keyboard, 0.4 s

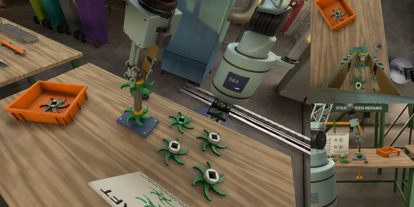R -40 288 450, -20 96 21, 71 0 70, 46. Base. Camera 1320, 5 68 74, 100 -8 0

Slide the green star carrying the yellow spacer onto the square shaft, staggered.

> f60 s1 x20
